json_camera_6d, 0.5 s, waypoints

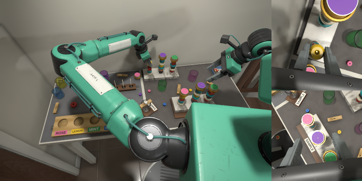R 331 -75 676, -44 41 80, 28 -78 55, 61. L 86 -172 942, 40 46 79, 24 78 -58, 28. Base. Camera 788, -4 -59 -81
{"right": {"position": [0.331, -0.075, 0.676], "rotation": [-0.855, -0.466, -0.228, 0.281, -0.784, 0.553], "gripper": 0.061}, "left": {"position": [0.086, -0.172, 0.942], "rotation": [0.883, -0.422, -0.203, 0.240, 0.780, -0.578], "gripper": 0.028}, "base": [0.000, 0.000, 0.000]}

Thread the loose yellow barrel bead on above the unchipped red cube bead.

{"right": {"position": [0.331, -0.074, 0.676], "rotation": [-0.855, -0.466, -0.228, 0.280, -0.785, 0.553], "gripper": 0.061}, "left": {"position": [0.087, -0.159, 0.960], "rotation": [0.885, -0.419, -0.202, 0.240, 0.784, -0.573], "gripper": 0.041}, "base": [0.000, 0.000, 0.000]}
